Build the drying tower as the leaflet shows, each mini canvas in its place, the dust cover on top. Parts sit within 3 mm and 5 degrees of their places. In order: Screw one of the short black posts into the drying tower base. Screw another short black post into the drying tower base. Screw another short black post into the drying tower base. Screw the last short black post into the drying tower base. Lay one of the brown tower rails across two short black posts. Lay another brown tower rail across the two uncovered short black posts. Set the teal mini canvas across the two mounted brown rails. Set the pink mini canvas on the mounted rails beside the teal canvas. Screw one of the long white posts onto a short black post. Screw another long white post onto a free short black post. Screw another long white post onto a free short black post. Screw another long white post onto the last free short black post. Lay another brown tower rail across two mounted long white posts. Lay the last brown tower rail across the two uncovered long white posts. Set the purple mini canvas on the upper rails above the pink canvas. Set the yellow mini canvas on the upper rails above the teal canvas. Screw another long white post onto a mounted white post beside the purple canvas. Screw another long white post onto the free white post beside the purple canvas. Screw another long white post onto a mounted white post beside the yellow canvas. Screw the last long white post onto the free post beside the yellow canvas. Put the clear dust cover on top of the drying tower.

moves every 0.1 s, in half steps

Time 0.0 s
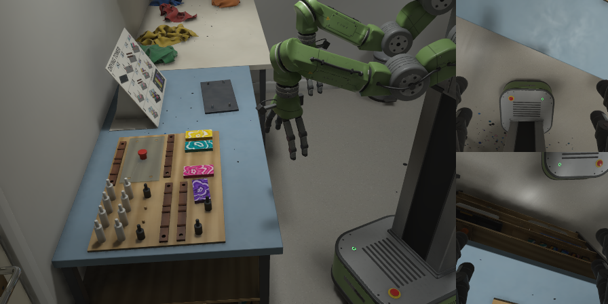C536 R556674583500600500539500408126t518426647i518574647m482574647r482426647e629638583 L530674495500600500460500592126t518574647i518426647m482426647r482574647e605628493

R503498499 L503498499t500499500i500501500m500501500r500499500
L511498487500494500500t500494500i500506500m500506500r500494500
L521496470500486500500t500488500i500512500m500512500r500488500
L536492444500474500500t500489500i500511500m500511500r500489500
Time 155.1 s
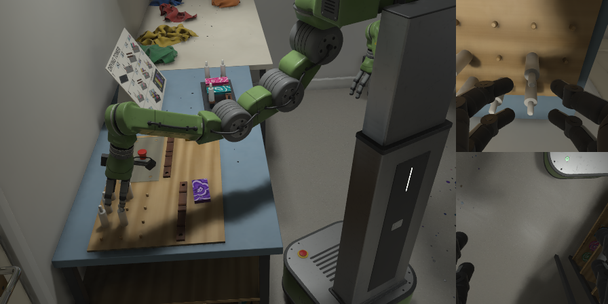C536 R637719649500600500411500454126t518426647i518574647m482574647r482426647e642685577 L411696467474597499505500400037t518526647i518473646m482474647r482526647e493659501

hold
hold
L496512500
L491530500
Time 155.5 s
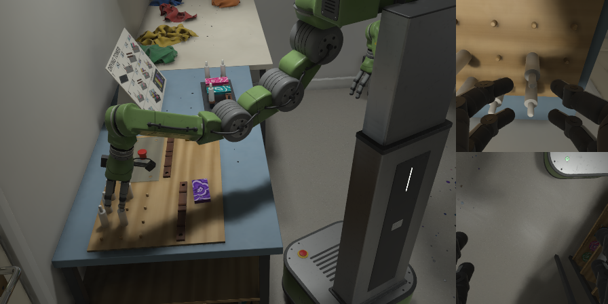C536 R637719649500600500411500454126t518426647i518574647m482574647r482426647e642685577 L411697467474596499506500400037t518526647i518473646m482474647r482526647e492660501

L487546500
L487554500
L489550499
L491538500
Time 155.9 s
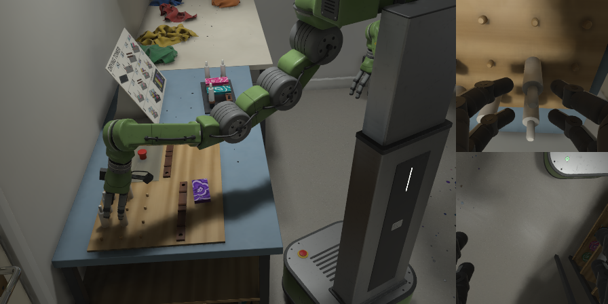C536 R637719649500600500411500454126t518426647i518574647m482574647r482426647e642685577 L408707467474597499506500400037t518526647i518473646m482474647r482526647e492661501

L496520500
hold
hold
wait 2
Lt500497500i500502500m500503500r500497500
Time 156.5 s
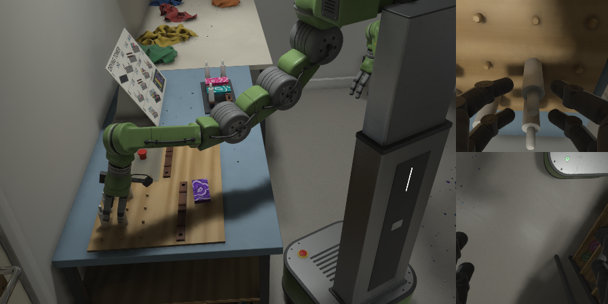C536 R637719649500600500411500454126t518426647i518574647m482574647r482426647e642685577 L407710467474596499506500400037t518526647i518473646m482474647r482526647e492661502

Lt500491500i500508500m500509500r500491500
Lt500488500i500512500m500512500r500488500
Lt500495500i500511500m500505500r500494500
Lt500496500i500505500m500506500r500494500
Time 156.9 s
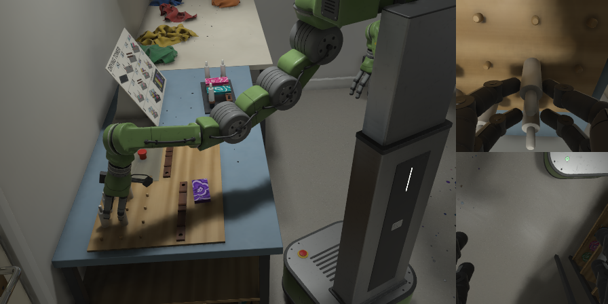C536 R637719649500600500411500454126t518426647i518574647m482574647r482426647e642685577 L407710467474596499506500400020t518517647i518481647m482483647r482517647e492661502

Lt500496498i500503498m500504498r500496498
Lt500490496i500509496m500510496r500490496
Lt500487494i500516493m500514493r500486493
Lm500512495
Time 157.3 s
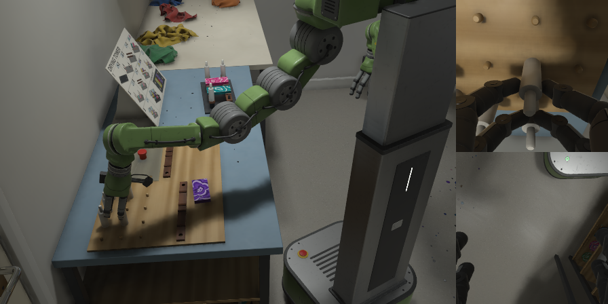C536 R637719649500600500411500454126t518426647i518574647m482574647r482426647e642685577 L407710467474596499506500400017t518515646i518482646m482493643r482507643e492661502

Lt500489496i500517494r500492497
hold
hold
L504478500
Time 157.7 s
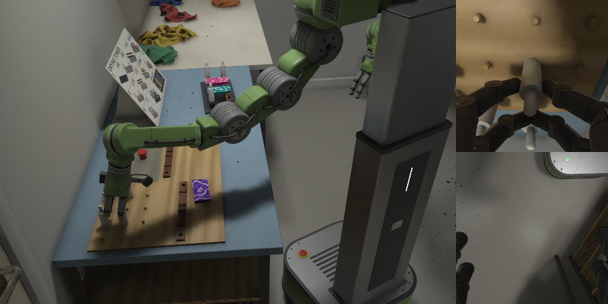C536 R637719649500600500411500454126t518426647i518574647m482574647r482426647e642685577 L407710467474596499506500400017t518515646i518482646m482494643r482506643e492661502

L505460504
L512448521500502500500
L524452547500506500500
L539464581500510500500
